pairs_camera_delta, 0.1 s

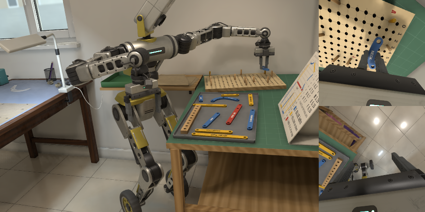R -53 28 1108, 9 94 34, -83 26 -50, 110. L 645 -241 1864, 9 94 34, 99 -6 -8, 21. Base. Camera 564, -9 -94 -34

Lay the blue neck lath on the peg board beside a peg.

R: position x=+0 y=+0 z=+0 | L: position x=+24 y=-12 z=+27 rotation rx=-0.3 ry=-6.6 rz=-2.8 grip=-21 | base forward=+0 left=+0 turn_left=+0.0
